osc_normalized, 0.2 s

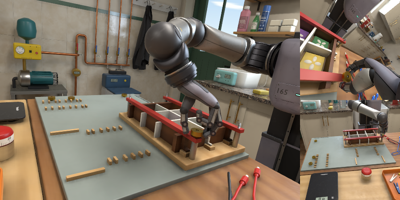R 480 -20 98, 0 0 -100, -80 60 0, 30, tips 13 18 105, 19 61 105, 5 61 105, -8 34 53. Base. Camera 803 257 261, -55 -80 -25, -83 54 12

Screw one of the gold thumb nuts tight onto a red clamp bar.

[-0.004, 0.004, -0.001, 0.009, -0.003, 0.646, 0.26, 0.000, 0.000, 0.000, 0.000, 0.000, 0.000, 0.000, 0.000, 0.000, 0.000, -0.001, 0.007, 0.000, 0.000, 0.000]
